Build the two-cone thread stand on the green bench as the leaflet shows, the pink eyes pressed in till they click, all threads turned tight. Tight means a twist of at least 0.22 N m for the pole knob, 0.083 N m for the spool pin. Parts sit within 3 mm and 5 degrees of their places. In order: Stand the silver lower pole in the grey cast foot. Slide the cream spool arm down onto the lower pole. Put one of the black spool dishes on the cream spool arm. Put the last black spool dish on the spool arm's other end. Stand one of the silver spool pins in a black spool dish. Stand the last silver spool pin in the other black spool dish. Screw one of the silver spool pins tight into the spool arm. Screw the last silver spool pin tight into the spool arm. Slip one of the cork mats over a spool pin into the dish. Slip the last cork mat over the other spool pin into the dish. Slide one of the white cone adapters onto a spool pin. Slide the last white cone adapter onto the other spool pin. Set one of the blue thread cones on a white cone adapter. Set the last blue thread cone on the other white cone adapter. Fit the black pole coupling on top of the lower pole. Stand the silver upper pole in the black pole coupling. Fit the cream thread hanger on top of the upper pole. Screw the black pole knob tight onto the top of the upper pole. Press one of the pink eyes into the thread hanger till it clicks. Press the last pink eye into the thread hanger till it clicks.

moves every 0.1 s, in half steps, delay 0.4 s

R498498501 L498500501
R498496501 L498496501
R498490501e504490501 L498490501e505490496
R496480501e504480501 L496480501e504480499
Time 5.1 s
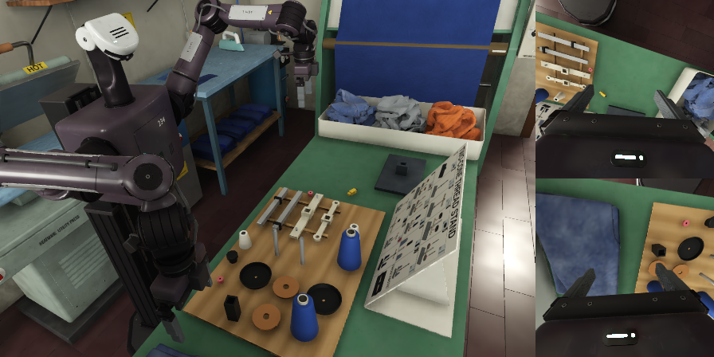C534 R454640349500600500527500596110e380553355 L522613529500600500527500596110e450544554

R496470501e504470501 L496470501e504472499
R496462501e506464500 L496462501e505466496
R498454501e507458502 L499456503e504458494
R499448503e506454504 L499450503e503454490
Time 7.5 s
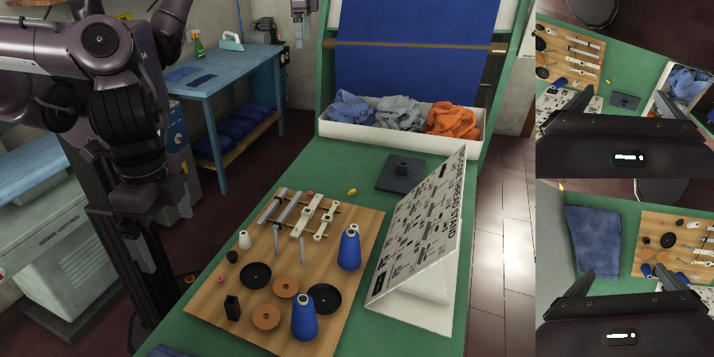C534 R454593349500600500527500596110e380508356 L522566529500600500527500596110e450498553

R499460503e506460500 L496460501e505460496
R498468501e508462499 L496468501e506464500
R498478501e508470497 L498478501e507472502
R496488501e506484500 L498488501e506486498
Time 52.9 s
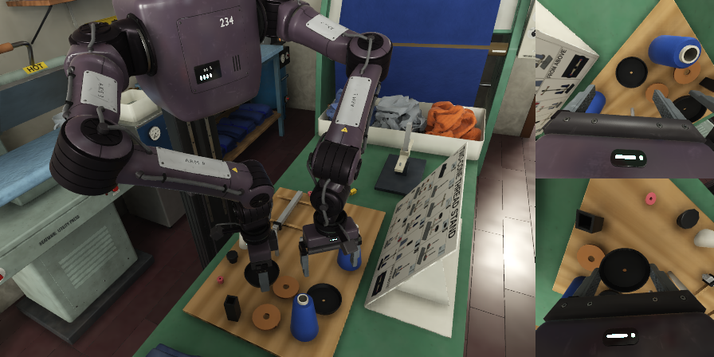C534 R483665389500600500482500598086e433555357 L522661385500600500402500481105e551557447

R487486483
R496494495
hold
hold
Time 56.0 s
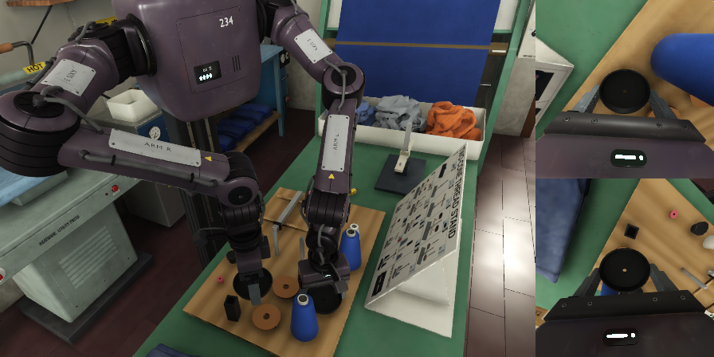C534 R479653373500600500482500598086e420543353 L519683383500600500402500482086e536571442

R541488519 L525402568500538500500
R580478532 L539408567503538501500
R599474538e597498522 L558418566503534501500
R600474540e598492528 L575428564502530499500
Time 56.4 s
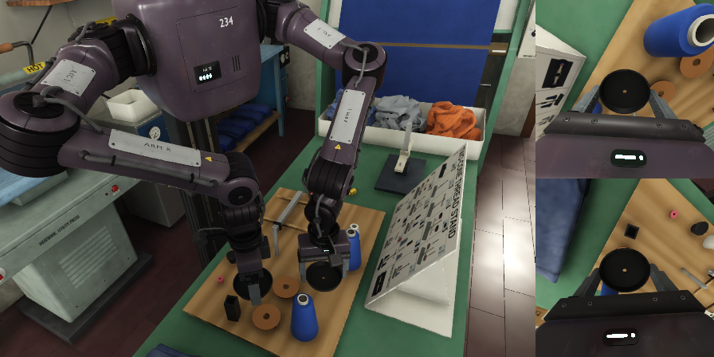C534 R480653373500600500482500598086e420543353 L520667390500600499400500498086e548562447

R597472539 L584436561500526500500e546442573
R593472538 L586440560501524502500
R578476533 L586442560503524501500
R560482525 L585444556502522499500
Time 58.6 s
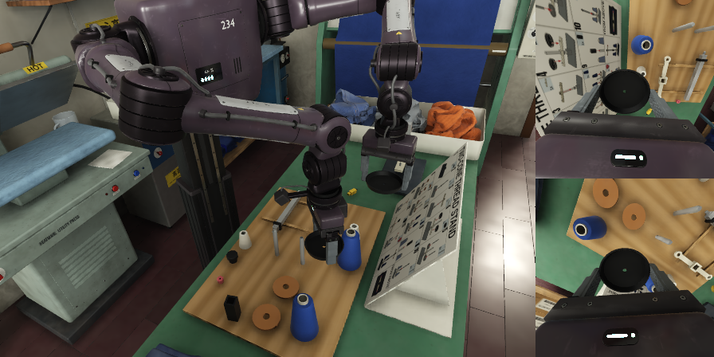C534 R520642388500600500482500598086e456543366 L561628423500600500414500551086e575531491

B502507527
B503511537
B504514547
B504516556
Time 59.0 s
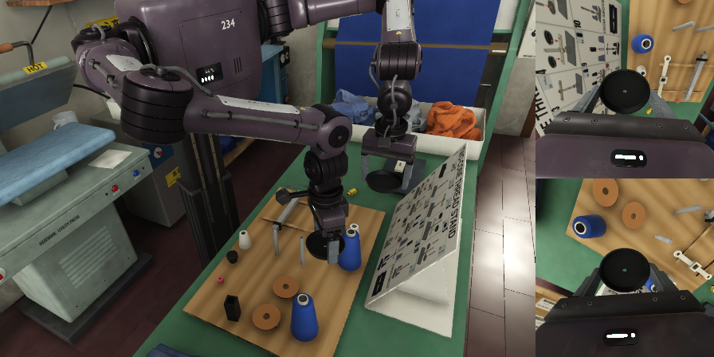C534 R521642389500600500481500598086e457543366 L562628425500600500413500550086e575531492

B504518563
B505520569
L496496501500500500500 B505521573
L496498501 B505521577
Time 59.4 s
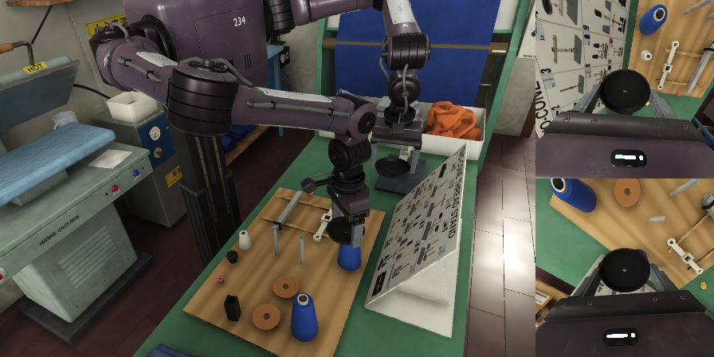C534 R534642399500600500471500596086e473543370 L570628438500600500409500541086e577531508

B505521578
B505522577
B505522575
B505520571
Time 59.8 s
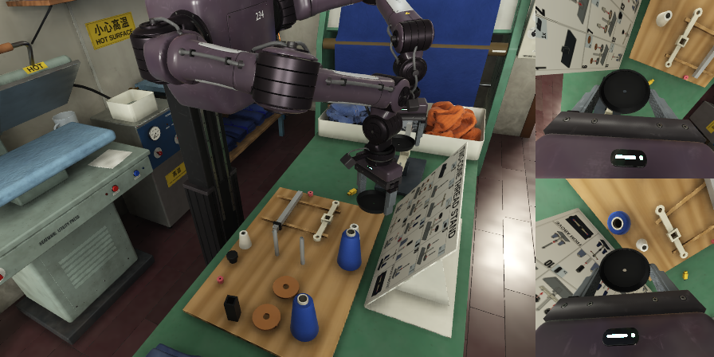C534 R559642427500600500449500586086e503543382 L585628474500600500402500518086e575531538

B504518566
B504517559
B504515551
B503512542
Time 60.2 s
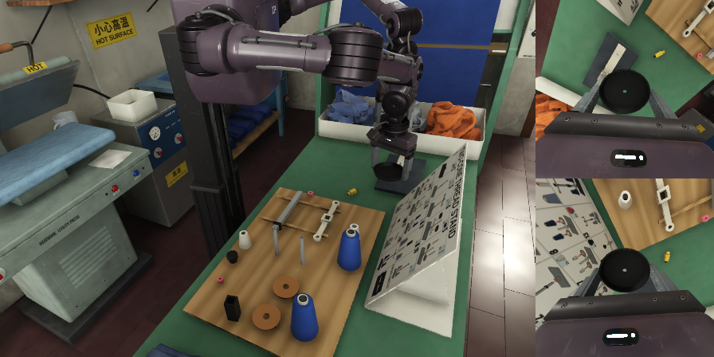C534 R576642459500600500431500572086e532543403 L590628511500600499400500495086e566531572

L499498496 B502509532
B502506522
B501502511
hold
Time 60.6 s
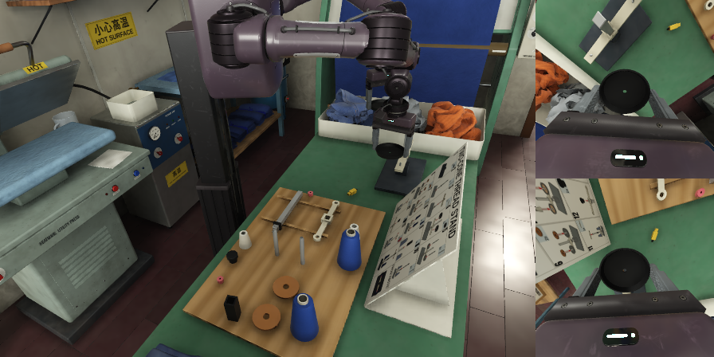C534 R583642485500600500419500559086e551543423 L589628539500600499403500478086e553531596

hold
hold
hold
hold
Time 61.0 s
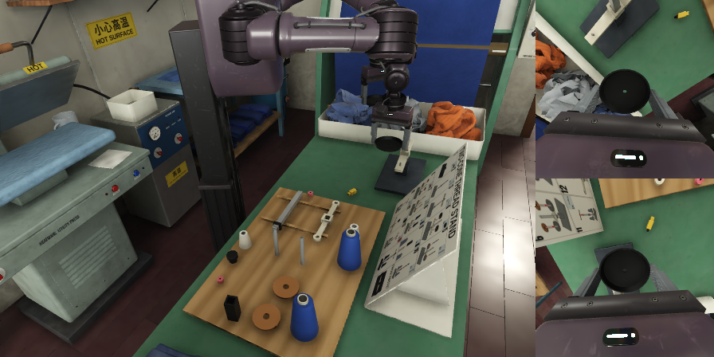C534 R585642494500600499416500554086e557543432 L587628548500600499404500472086e547531604

R532508499
R566516495
R581518494
R579518495
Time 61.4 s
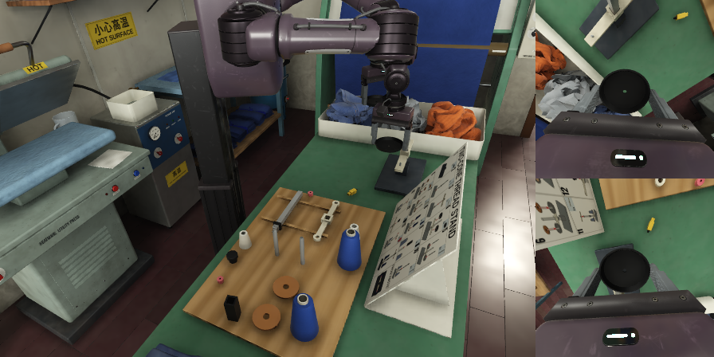C534 R585642493500600500416500554086e557543432 L587628547500600500404500472086e547531604

R564514496499498498500 L497498497
R546510498
R526504497
R514502497
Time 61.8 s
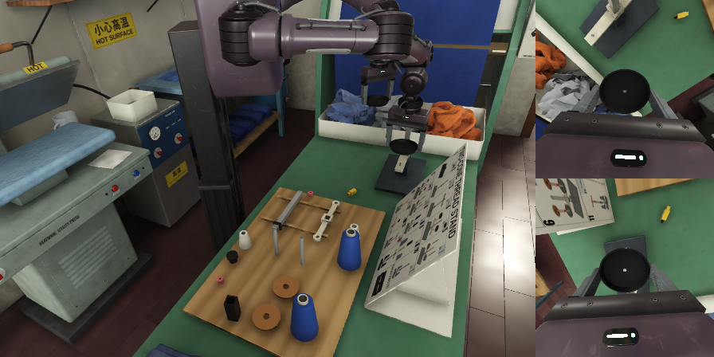C534 R599646493499600500416500554086e557545438 L587628547500600499404500472086e547531604

R505500496
R501500496
hold
hold
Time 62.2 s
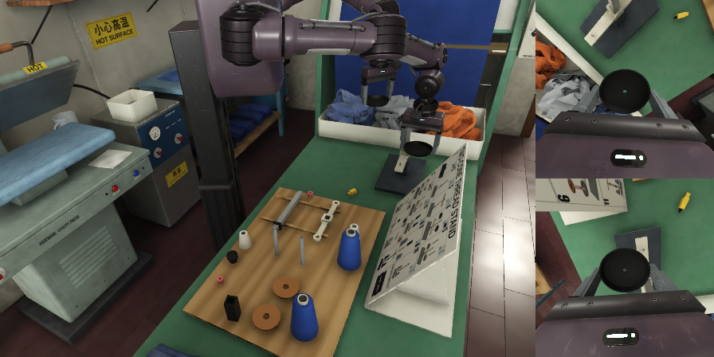C534 R608648493500600499416500554086e557548448 L587628547500600499404500472086e547531604

hold
hold
hold
hold
R495496498
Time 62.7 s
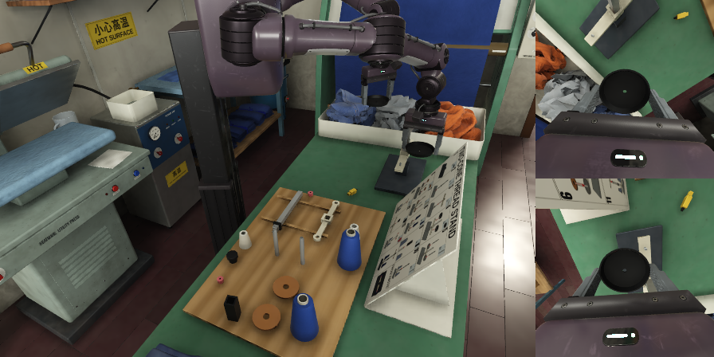C534 R610649493500600499416500554086e557548449 L587628547500600499404500472086e547531604

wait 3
R474514499
R451528501
R443532502503500501500e500512477
R448530502
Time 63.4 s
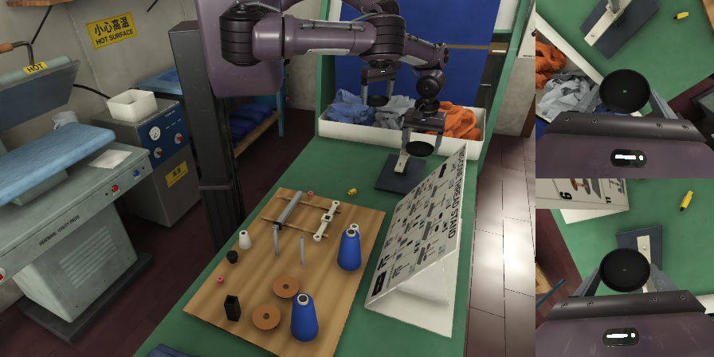C534 R609648493500600499416501554086e557548449 L587628547500600499404500472086e547531604

R460532502
R475532501
R487526500
R494520500
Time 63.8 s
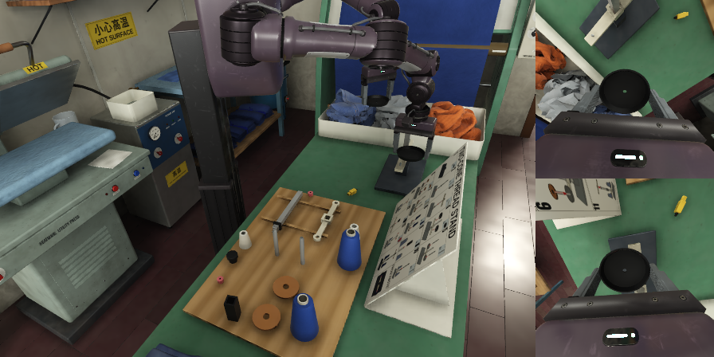C534 R602653493500600500416500554086e557550444 L587628547500600499404500472086e547531604

R497516499
R499510498
R497504499
hold
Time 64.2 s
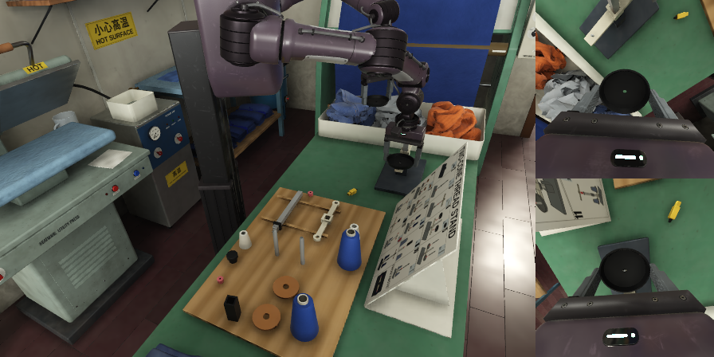C534 R596660494499600500416499554086e556554443 L587628547500600499404500472086e547531604

hold
hold
hold
R497500499500500500514
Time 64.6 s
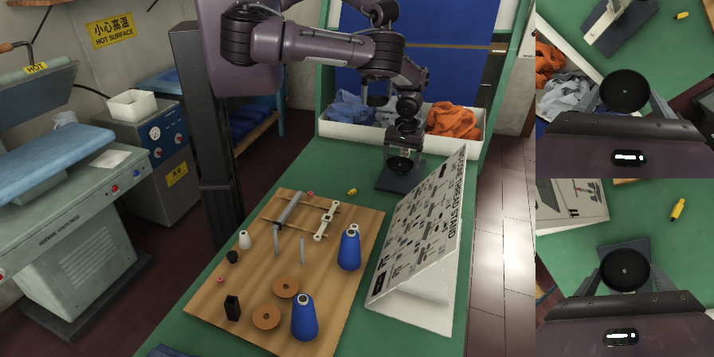C534 R596663494500600500416500554086e556555444 L587628547500600499404500472086e547531604

hold
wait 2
R497496497 L503504497
R497486497 L535532491
R493474494500496500500 L567564486
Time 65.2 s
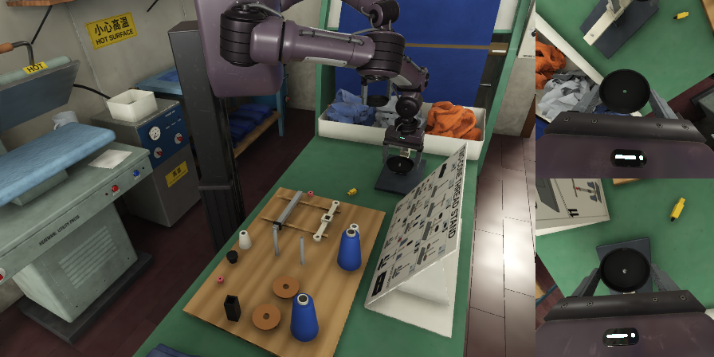C534 R596663494500600500416500554097e556555444 L587628547500600499404500472086e547531604

R480464480500478500500 L583578482
R461460463500456500500 L583578482
R442470447500438500500e500454436 L567564486501498497500
R432482436500428500500e496454436 L549546488
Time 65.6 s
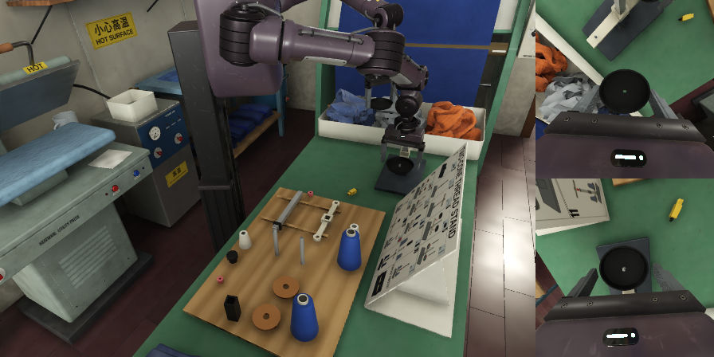C534 R596661494500600500415500553100e556555444 L592633546499600499404499472086e549533601

R432482425500430500500 L530528493
R439478414500440500500 L514516497
R454472408501458502500 L508508497
R467466404499474503500e461476412
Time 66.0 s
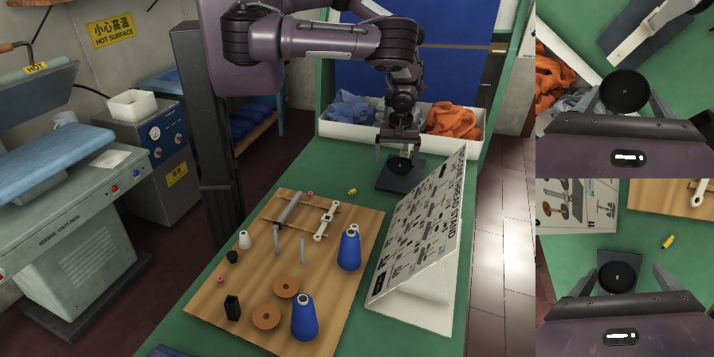C534 R587655485500600500402500519100e557547432 L609649543499600500404499471086e559542587

R478462399498486501500e453482413 L500500500
R482462404500492500500
R483468419500494500500e449492431
R485474437e458502449
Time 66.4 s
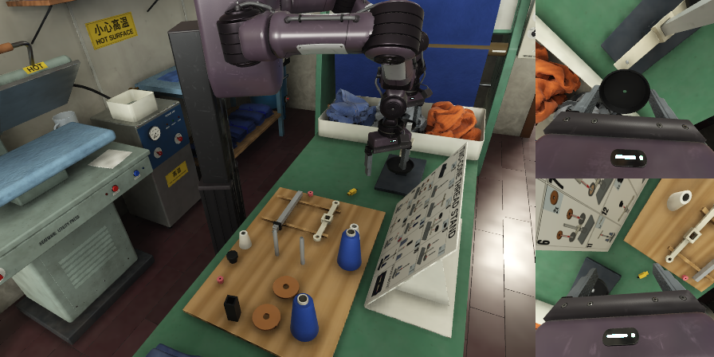C534 R576649467500600500402500479100e552537414 L613652543500600500404500471086e561545582

R491484459498498501500
R497490480
hold
hold
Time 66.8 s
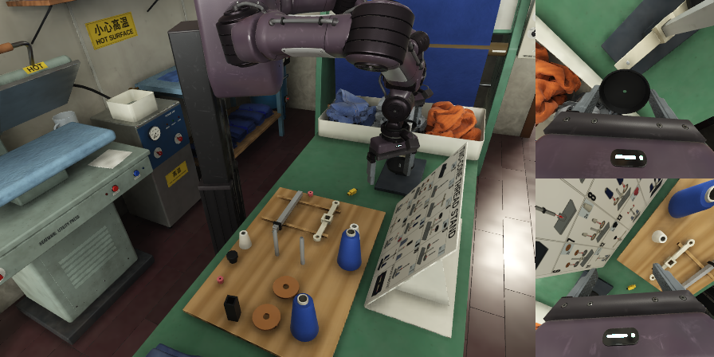C534 R572643449500600501404500473100e540533395 L613652542500600500404500471086e561545581

R498498501
hold
hold
hold
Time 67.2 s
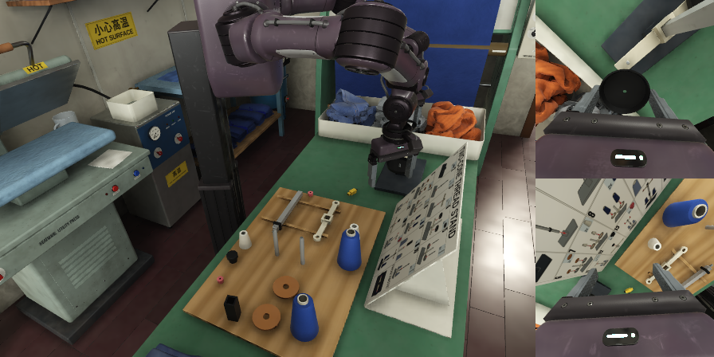C534 R572640443500600500404500472100e536533390 L613652542500600500404500471086e561545581

R498500501
R499500503
hold
L496498501
hold
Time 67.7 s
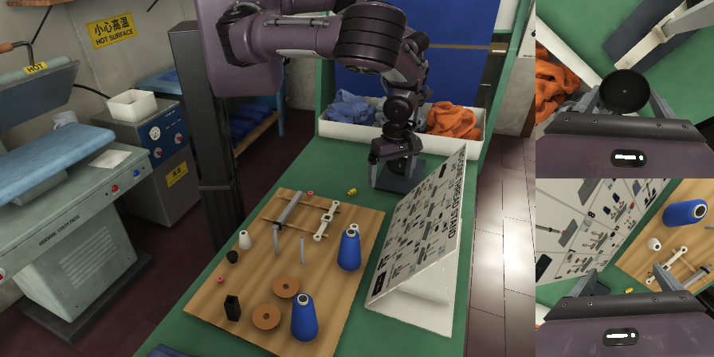C534 R571640443500600500404500472100e536533390 L613652542500600500404500471086e561545581

R498498501
L501502491
L505508473504500499500
L508512459
L509512454506500498500
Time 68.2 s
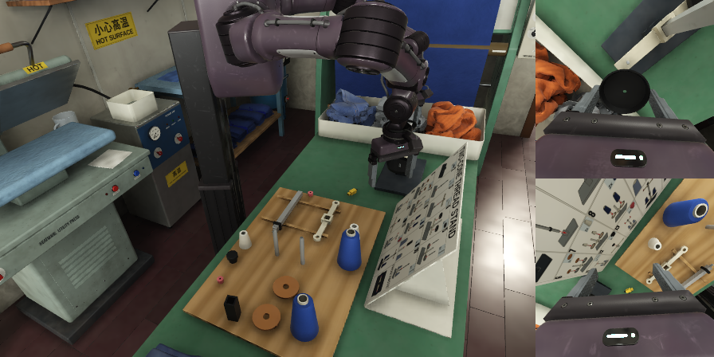C534 R572640443500600500404500472100e536533391 L613652543500600500404500471086e561545581

L506514464
L503518478501500497500
L499520492
L497520499
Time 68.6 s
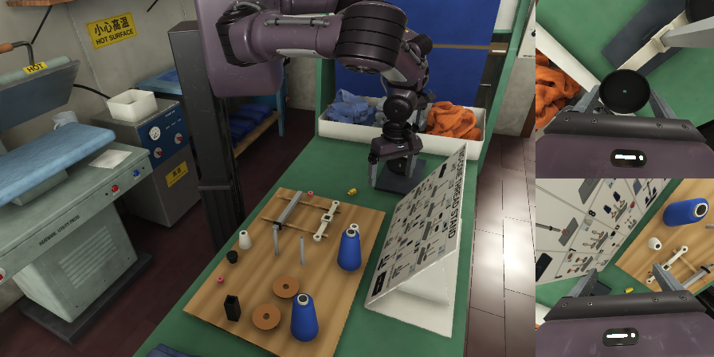C534 R572640444500600500404500472100e536533391 L614654539500600501404501471086e562547575

L497518503
L498514501
L497508499
hold
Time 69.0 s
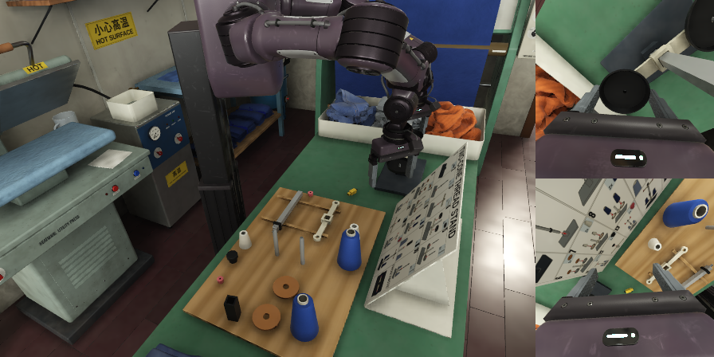C534 R572640443500600500404500472100e536533391 L616658531502600503404502471086e564550568

hold
hold
L497498503
hold
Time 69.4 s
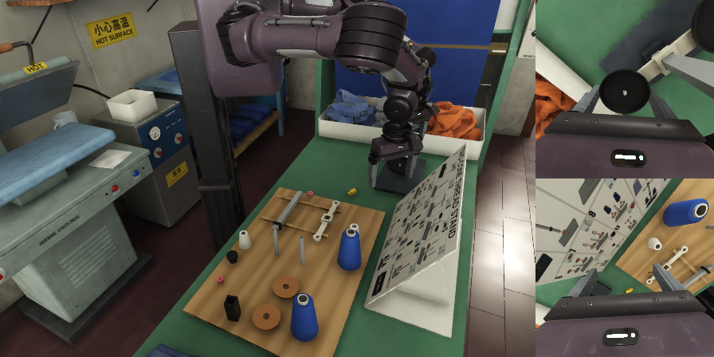C534 R572640443500600500404500472100e536533391 L616662531502600503404503471086e563552567

L497498503
L497498503
hold
hold
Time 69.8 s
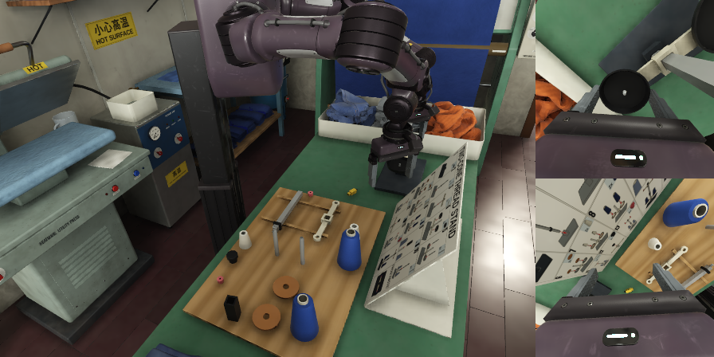C534 R572640443500600500404500472100e536533391 L616662531502600503404503471086e563552567

L496498501500500500514
hold
hold
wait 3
R479504523500500500460 L496492501
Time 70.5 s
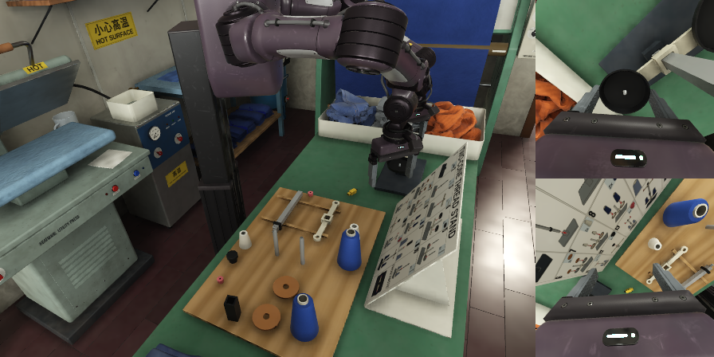C534 R572640443500600500404500472100e536533391 L616662532502600503404503471086e563552567

R444510561500500500460 L496482501
R419516587500500500460 L480470497500500500460
R413516594 L449460489500500500460
R412516596500500500460 L418464479498500501460
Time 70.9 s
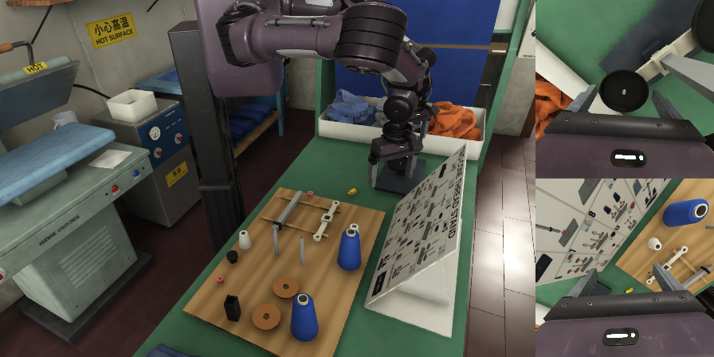C534 R571640444500600500404500472100e536533391 L616662532502600503404502471100e563552567

R411518594500500500466e551528575 L394480473
R420516585 L383492466497502503500e489496534
R436512568 L383494466497502503460e493498522
R456508548 L394496466496500501464
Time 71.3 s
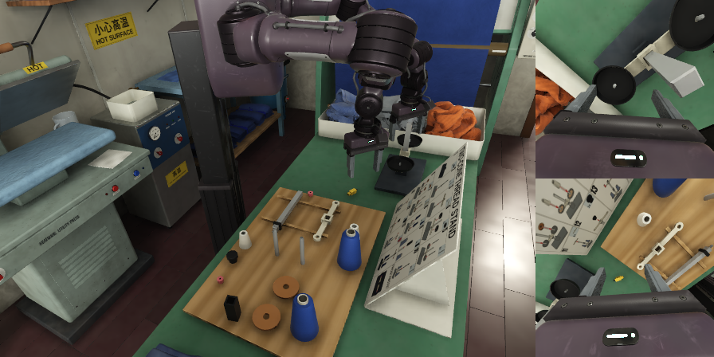C534 R555644462500600500404500472063e542537398 L609655529502600503404503471100e563548572

R472506527 L411498473
R487502511 L437496480
R494500502 L463498486
L482498492
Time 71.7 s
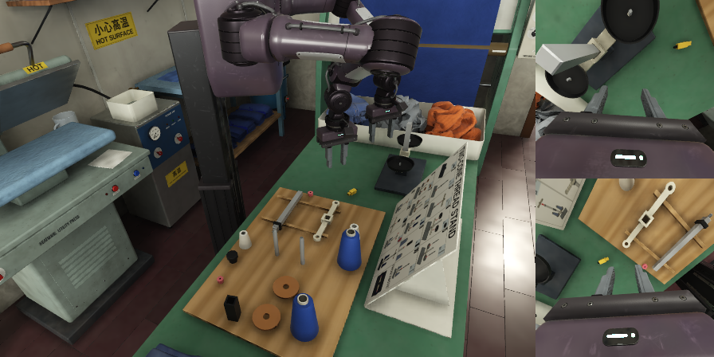C534 R539647479500600499404500472036e552543414 L584653523501600501404501472060e561546581

hold
hold
L496500501
hold
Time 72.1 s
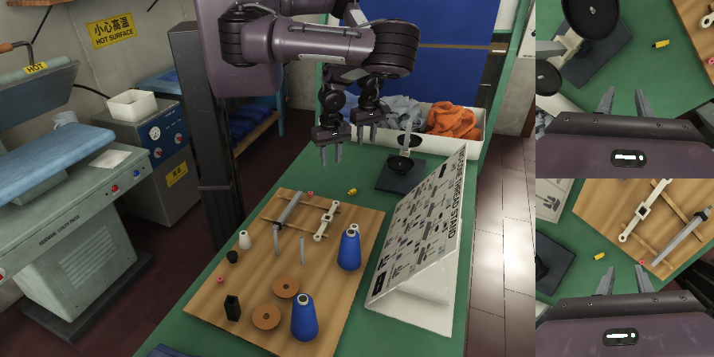C534 R537648482500600500404500472036e553546419 L573653519501600500404501472036e560548582

hold
hold
hold
hold
L499498498
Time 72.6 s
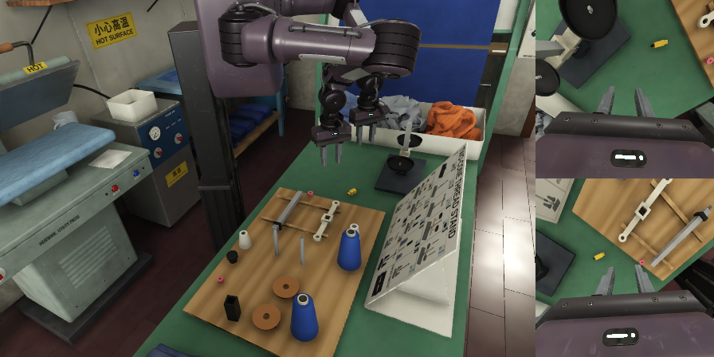C534 R537648482500600500404500472036e553546418 L572653519500600500404500472036e560548582

L499498496
hold
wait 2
B500499497
B498496488
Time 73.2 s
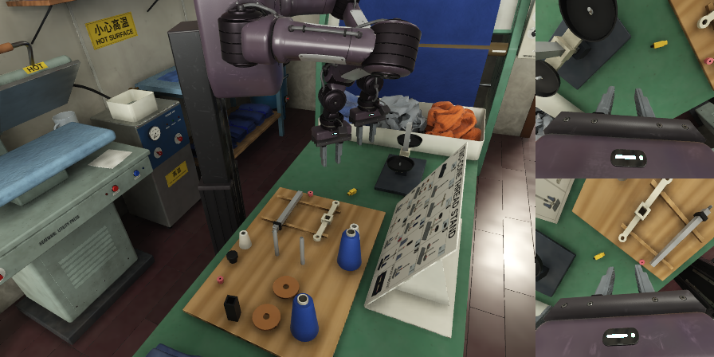C534 R537648482500600500404500472036e553546418 L572653518500600500404500472036e560548582

B496491475
B494486462
B492483451
B490480441
B488477433
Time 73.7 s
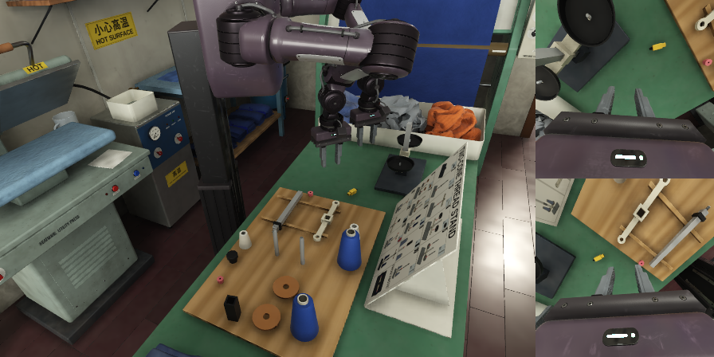C534 R536648480500600499403499475036e552546417 L572653515500600500403500474036e561548580

B488476429
B487475427
B487475426
B488476428
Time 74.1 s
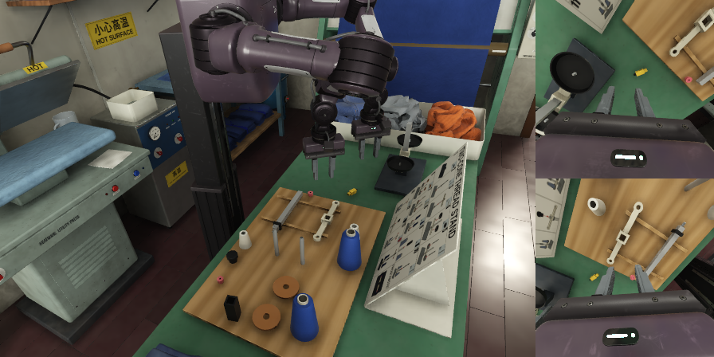C534 R527648461500600500400500491036e535546398 L569653490500600500401500490036e568548559

L498498501 B489477432
B490479440
B491483449
B493487460
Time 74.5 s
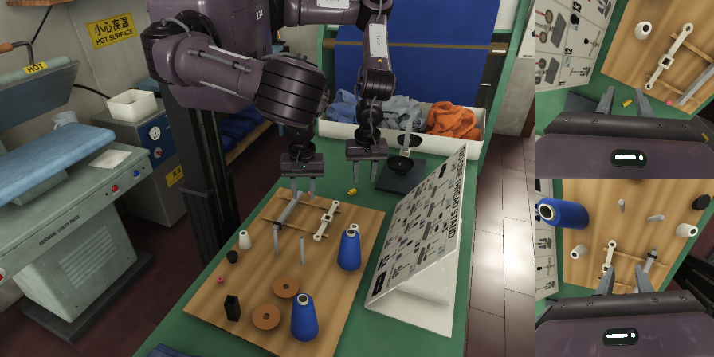C534 R510648439500600500401500513036e504546377 L557653458500600500401500512036e571548526

B496490472
B498495485
hold
hold
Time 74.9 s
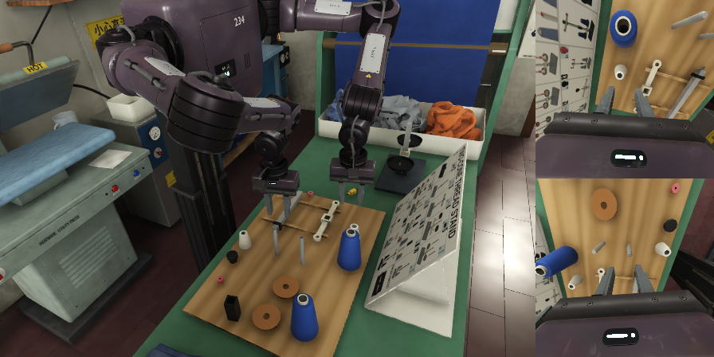C534 R493648424500600500405500530036e475546364 L543653435501600500404500529036e569548498

hold
hold
hold
hold
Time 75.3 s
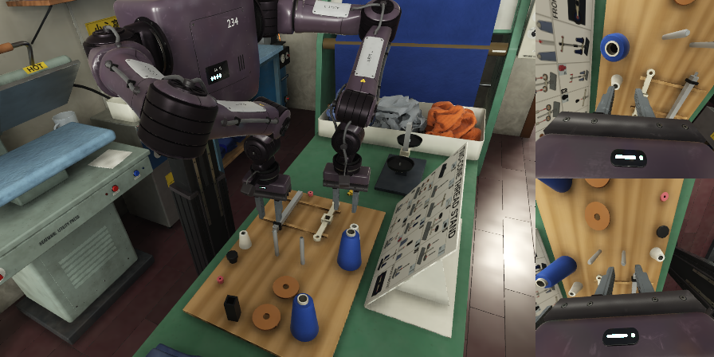C534 R489648422500600500406500534036e466546361 L540653431500600500406500533036e567548490

hold
hold
hold
hold
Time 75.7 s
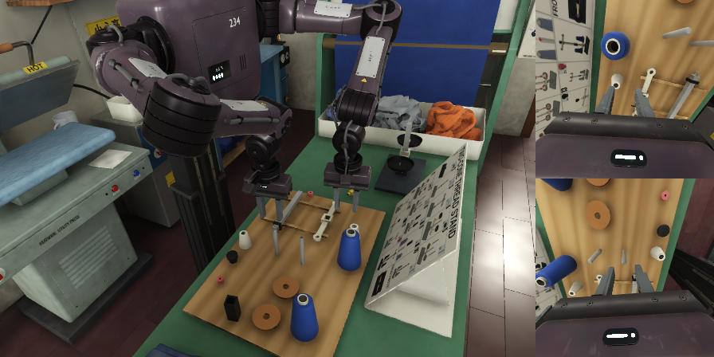C534 R490648422500600500406500534036e466546361 L540653431500600500406500533036e567548490

hold
hold
hold
hold
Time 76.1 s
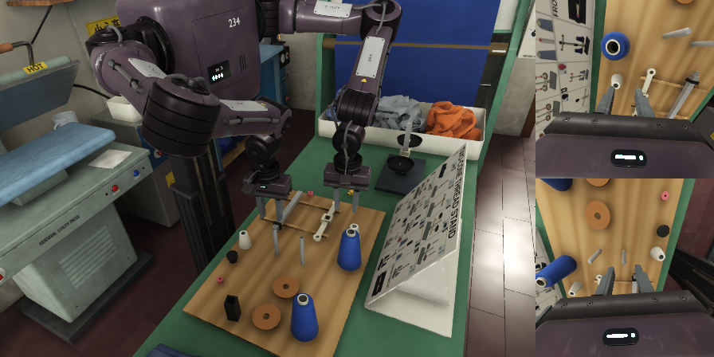C534 R490648422500600500406500534036e466546361 L540653431500600500406500533036e567548490

R502538506
R503578509
R503584508499498498500
R501568502
R498544501
R496522501500500500464
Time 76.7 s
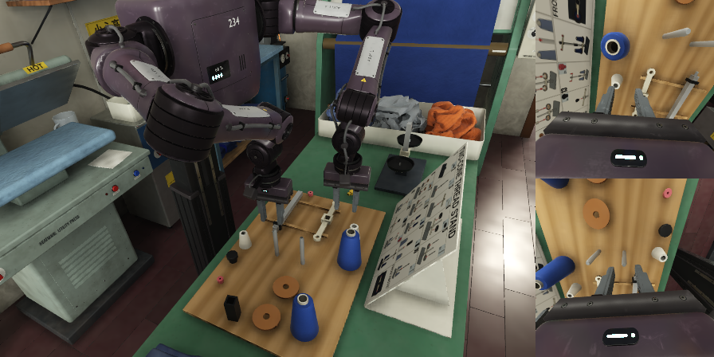C534 R490651422500600500406500534036e467548362 L540653431500600500406500533036e567548490

R498508501
hold
hold
hold
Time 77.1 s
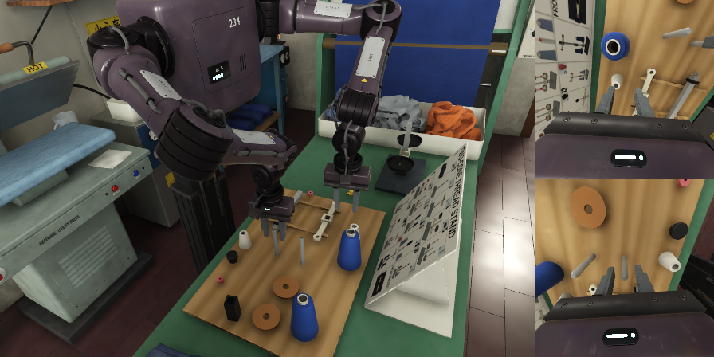C534 R490667423500600500406500533036e468558365 L540653431500600500406500533036e567548490

hold
hold
hold
R498496501e504492501
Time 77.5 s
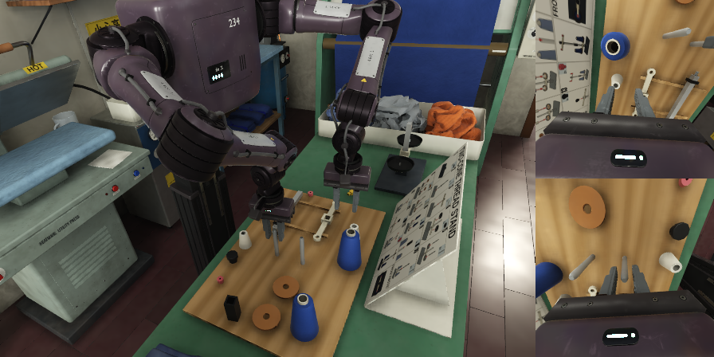C534 R491668423500600500406500533019e468558365 L540653431500600500406500533036e567548490

R498490501
R498480501500498500500
R502460487500486500500
R503442467500470500500
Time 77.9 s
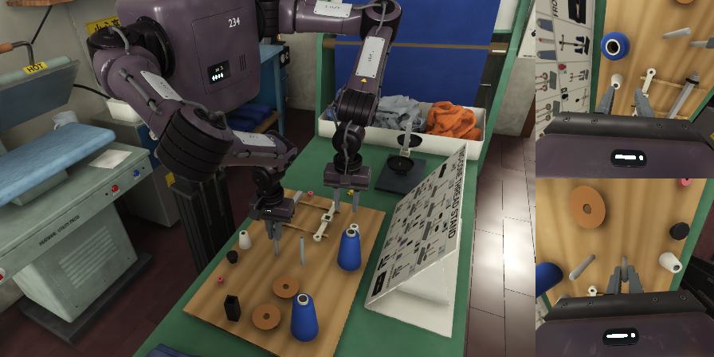C534 R491668423500600500406500533011e468558365 L540653431500600500406500533036e567548490

R507440438500442500500
R510446411500418500500e454416461
R512448400500408500500e450414469
R514448399500404500500e446420475
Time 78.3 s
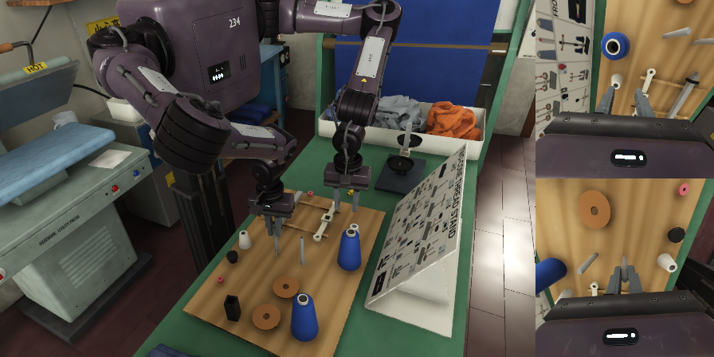C534 R491661421500600500403500525011e468554364 L540653431500600500406500533036e567548490

R515446401500404500500e444430480
R515446403500406500500e448440487
R521452411498404501500e450480484
R529456423498404501500e458514484
